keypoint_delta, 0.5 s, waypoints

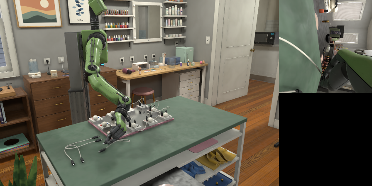R -152 506 912, -67 57 -49, 54 -8 -84, 0, tips 14 36 124, 16 58 126, 6 44 65, -10 43 58. Base. Camera 1415, -1 29 96, 100 2 0

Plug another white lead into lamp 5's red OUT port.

R494356474435406569423413564t501507498i502491497m500501500r500499501 B500500500
